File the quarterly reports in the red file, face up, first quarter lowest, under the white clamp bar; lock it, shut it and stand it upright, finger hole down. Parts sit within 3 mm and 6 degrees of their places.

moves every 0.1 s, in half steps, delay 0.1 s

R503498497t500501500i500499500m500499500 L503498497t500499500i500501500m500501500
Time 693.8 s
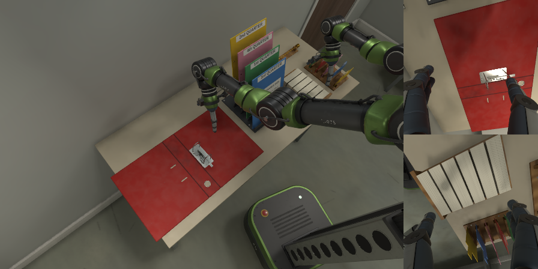C562 R657745470500600500460500592126t500425646i512574647m488574647e682659411 L518745402500600500540500408126t500575645i512426647m488426647e565661356

R478506491507502506500t500509500i500491500m500491500 L505512495506506499500t500491500i500509500m500509500
R441522482515506514500t500512500i500488500m500488500 L512532491517516498500t500488500i500512500m500512500
R407528466522510522500t500511499i500489499m500489499 L518546484527524498500t500489500i500511500m500511500
R395526448523512526500t500510499i500490499m500490499 L523548479531528497500t500489500i500511500m500511500
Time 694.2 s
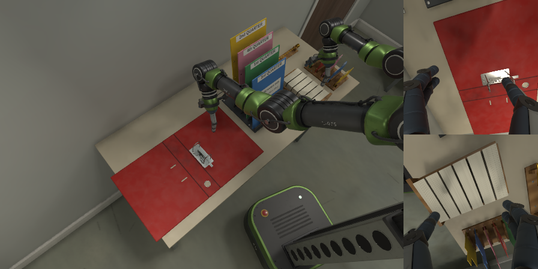C562 R651748469496600505462494592111t500435646i512563647m488563647e682661409 L519749401501600505535504406112t500565646i512436647m488436647e566662354

R400512429518514527500t500511500i500489500m500489500 L526540475531530497500t500489500i500511500m500511500
R414498410512514527500t500512500i500488500m500488500 L531528472530532495500t500489500i500511500m500511500
R432486396506514528500t500512500i500488500m500488500 L536514468530534495500t500489500i500511500m500511500
R447480385500510527500t500512500i500488500m500488500 L543500465529534492500t500489500i500511500m500511500
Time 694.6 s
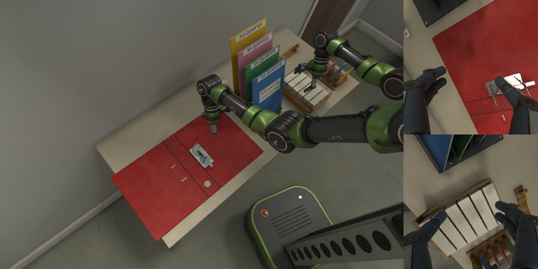C562 R634750457482597516472479594084t500449645i512550647m488550647e682671395 L523756398506597523518521404086t500552646i512449647m488449647e573672343

R457478379498506524500t500501500i500499500m500499500 L548488460529534490500t500489500i500511500m500511500
R462478376500502525500t500511500i500492500m500492500 L553478457527532490500t500489500i500511500m500511500
R462480376502500525500t500504500i500496500m500496500 L558474454527532490500t500489500i500512500m500512500
R459480377506500526500t500505500i500495500m500495500 L561472453529532490500t500488500i500512500m500512500
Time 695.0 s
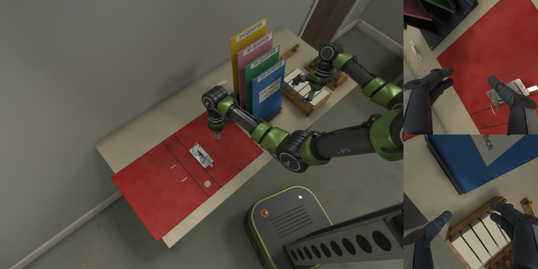C562 R625746434467593518479475595063t500460646i512540647m488540647e692682372 L533753390519591538499538408056t500537646i512464647m488464647e585681327

R455480378508500527500t500510498i500492499m500492499 L565472452529532492500t500488500i500512500m500512500
R453480378510500527500t500521496i500484498m500484498 L567472452530532493500t500487500i500513500m500513500
R450478379510500529500t500498500i500501500m500501500 L569472453530532495500t500495499i500504499m500504499
R452476382510502529500 L569474453531532497500t500484494i500513496m500513496
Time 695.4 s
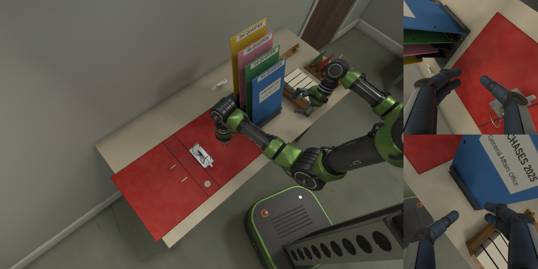C562 R616742414454586523484467593040t500473644i512530646m488530646e701686357 L544748383531582548484554418029t500523646i512477647m488477647e596685316

R452472382512500529500i500508501m500508501 L571474453531532497500t500496499i500503499m500503499
R454468382512500527500 L573476453533530498500t500487496i500510498m500510498
R456464381511498525500 L573474453533530500500t500503503i500499502m500499502
R458460383511496523500 L573474453533530500500t500495499i500504499m500504499
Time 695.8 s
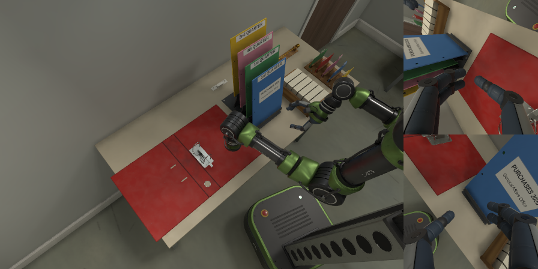C562 R607737394441576529490458590060t500461645i512538647m488538647e712686349 L556744375541572556471569434011t500513643i512485645m488485645e609686306

R469468406508494518500 L573470453531530499500t500506503i500497502m500497502
R482480444 L573468453531530497500i500498501m500498501
L558474462526524496500
L536484480
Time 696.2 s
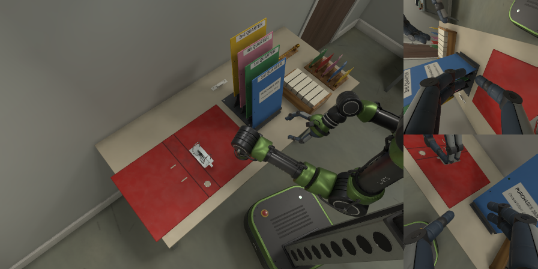C562 R603733382435570530492454588060t500461645i512538647m488538647e717686347 L567739368551562560462578451018t500518645i512483646m488483646e618685300

Lt500501500
hold
L500500498
hold
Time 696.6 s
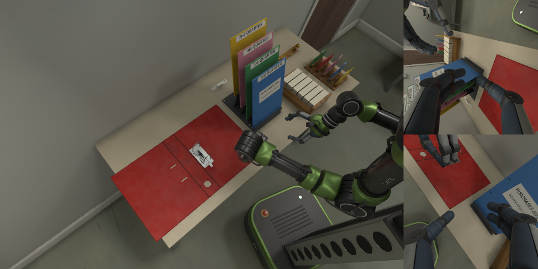C562 R603733382435570530491454589060t500461645i512538647m488538647e717686347 L570738367554559561461581456019t500519646i512483646m488483646e622685299

hold
hold
R503498497 L503498497
hold
hold
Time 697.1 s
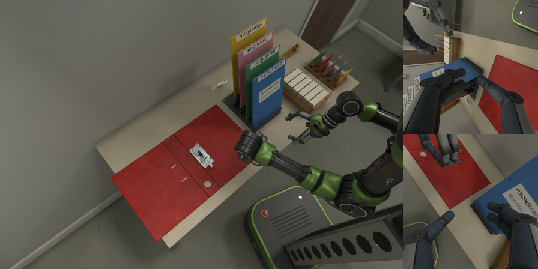C562 R603733382435570530491454589060t500461645i512538647m488538647e717686347 L570738366554559561462581456020t500519646i512483646m488483646e622685299

L502498499
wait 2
B500501501
B503508504
B508521509
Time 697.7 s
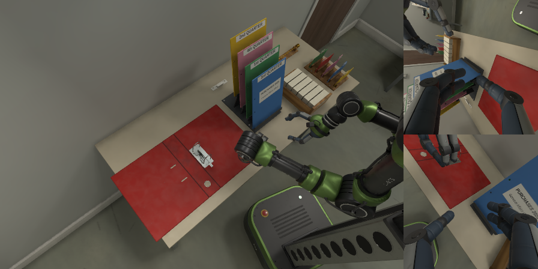C562 R602732381434570529491454589060t500461645i512538647m488538647e716686347 L569737366553559561461581456020t500519646i512483646m488483646e621685298

B513536515
B516547520
B518554523
B519556524
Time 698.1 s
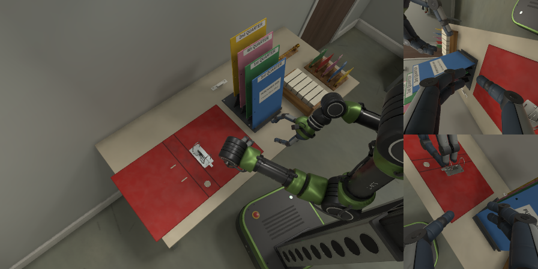C562 R583732377433570526487454588060t500461645i512538647m488538647e702686348 L551737360550559563463581454020t500519646i512483646m488483646e609685296

L502500499500502500500 B519554523
B517547521
B513537517
B508524511
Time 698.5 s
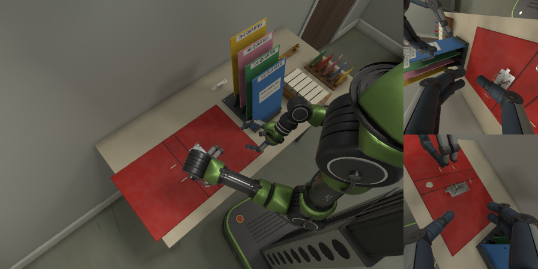C562 R554733369432570522481454587060t500461645i512538647m488538647e676686348 L523738350547558566467581452020t500519646i512483646m488483646e586685290

B503510504
hold
hold
hold
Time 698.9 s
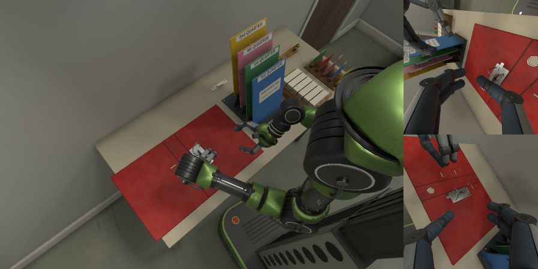C562 R551732368431570521480454587060t500461645i512538647m488538647e669686348 L521738348546559567467581452020t500519646i512483646m488483646e581685288

hold
hold
hold
hold
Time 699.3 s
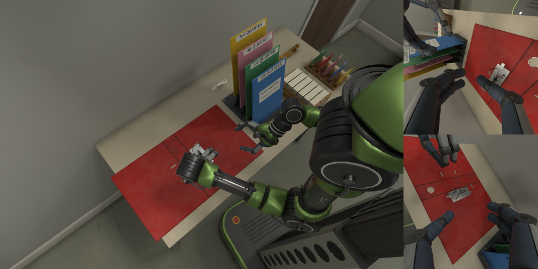C562 R551733368432570521480454587060t500461645i512538647m488538647e668686348 L520738349546559567467581451020t500519646i512483646m488483646e580685288

hold
hold
hold
R502506499e500508500 L502506499e500508500
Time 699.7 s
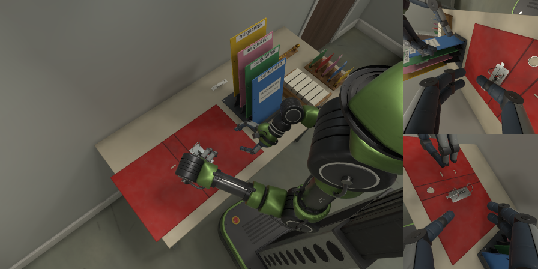C562 R551733368432570521480454587060t500461645i512538647m488538647e668686348 L520738349546559567467581451020t500519646i512483646m488483646e580685288

R500520498e500520500 L500520498e500520500
R500536498e500536500 L500536498e500536500
R500550500e500546500 L500550500e500546500
R502562500e500552500 L502562500e498552500
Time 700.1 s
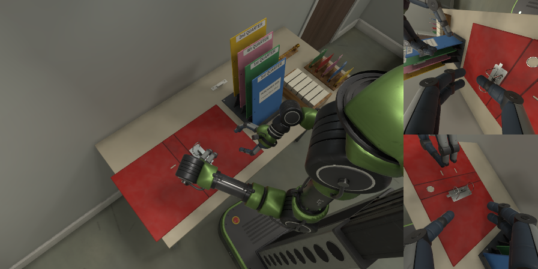C562 R550738368432570521480454587060t500461645i512538647m488538647e668691348 L520743348546559567467581451020t500519646i512483646m488483646e580689288

R502560500e500554500 L502560500e498554500
R502560499e500554500 L502558499e500554500
R502554499e500554500 L502554499e500554500
R502552499e500554500 L502552499e500554500
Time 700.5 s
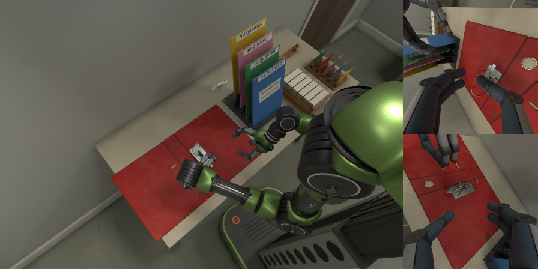C562 R550747368432570521480454587060t500461645i512538647m488538647e668697348 L520752349546559567467581452020t500519646i512483646m488483646e580696288

R502550499e500554500 L502550499e500554500
R502552499e500554500 L500552498e500554500
R502552499e500554500 L500552498e500554500
R500552498e500554500 L500552498e500554500
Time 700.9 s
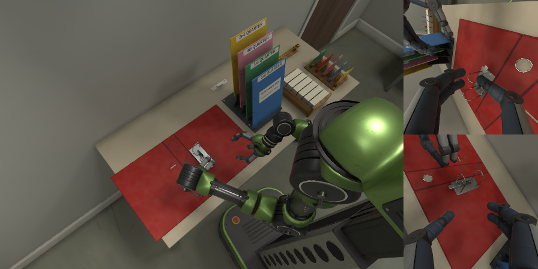C562 R551757368432570521480454587060t500461645i512538647m488538647e668709348 L520763348546559567467581451020t500519646i512483646m488483646e580708288

R500550498e500554500 L502550500e500554500
R500546500e500554500 L502546500e500554500
R502538500e500552500 L502538499e502552500
R502524500 L502522499
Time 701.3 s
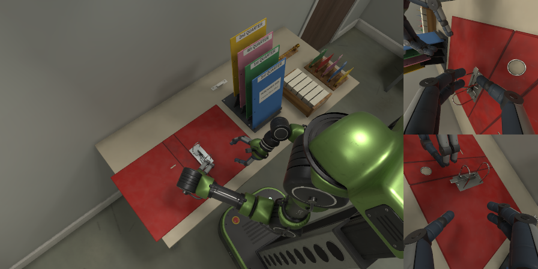C562 R550766368432570521480454587060t500461645i512538647m488538647e668718348 L520771349546559567467581451020t500519646i512483646m488483646e580717288

hold
hold
hold
hold
R483520502 L507520512
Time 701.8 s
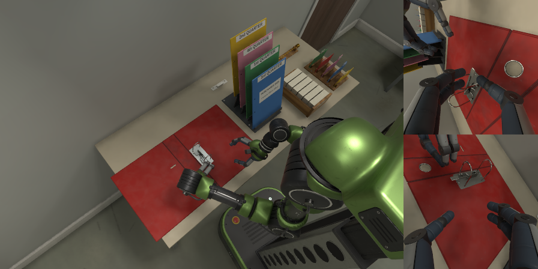C562 R551767368432570521480454587060t500461645i512538647m488538647e668720348 L520772349546559567467581451020t500519646i512483646m488483646e580719288

R464540504 L515538524
R455554506502500500500 L521542532
R462554505 L523532534
R477544503 L525518533
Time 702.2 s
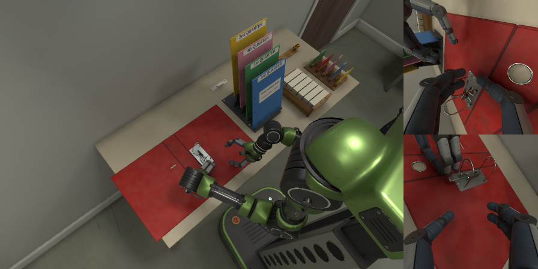C562 R544775369432570522480454586060t500461645i512538647m488538647e662720350 L522778353546559566467581451020t500519646i512483646m488483646e579719287

R489532502 L526506531
R500518500 L518490521
L510476511
L503468503
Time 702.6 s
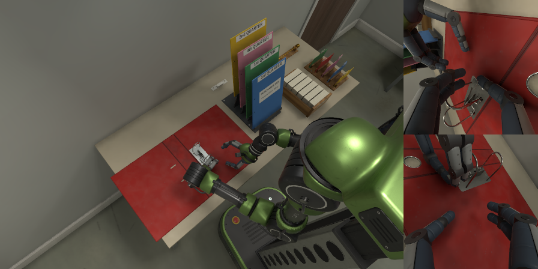C562 R543778369431569521480454587058t500463645i512538647m488538647e660720350 L526778357546559566467581451021t500521646i512483646m488483646e579719285

Rt500497501 L500464502
Rt500496501 L499464504t500497499
L497464503
Rt500495501 L499474504t500496499
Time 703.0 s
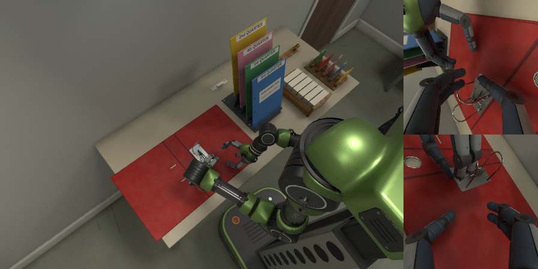C562 R543778369431569521480454587057t500463645i512538647m488538647e660721350 L525772358546559567467581451020t500520646i512483646m488483646e579719285

Lt500498499
Rt500494501 Lt500499500
Lt500501500
Rt500493501
hold
Rt500493501
hold
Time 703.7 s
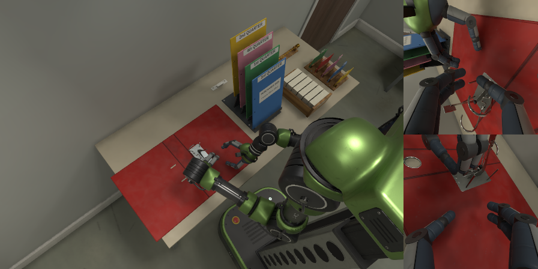C562 R543778369431569521481454587058t500463645i512538647m488538647e660721350 L525770358546559567467581452020t500519645i512483646m488483646e579719285

Rt500492501 L498500500
L498500501
hold
Rt500491501
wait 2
R518482494t500491501 L487496470
